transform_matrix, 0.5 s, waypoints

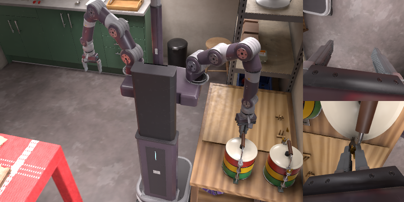R -103 -475 198, -1 -1 -100, -38 93 0, 14. L 172 528 267, 0 0 -100, 0 100 0, 94. Base. Camera -1248 -347 1396, 71 24 -67, 27 -96 -5
right matrix: -0.927 -0.376 -0.010 -0.103 -0.376 0.927 -0.006 -0.475 0.012 -0.002 -1.000 0.198; gripper: 0.014
left matrix: -1.000 0.000 0.000 0.172 0.000 1.000 -0.001 0.528 0.000 -0.001 -1.000 0.267; gripper: 0.094
base: 0.000 0.000 0.000

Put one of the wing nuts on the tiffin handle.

right matrix: -0.925 -0.379 -0.021 -0.104 -0.378 0.926 -0.012 -0.475 0.024 -0.003 -1.000 0.194; gripper: 0.000
left matrix: -1.000 0.000 -0.002 0.171 0.000 1.000 -0.002 0.528 0.002 -0.002 -1.000 0.267
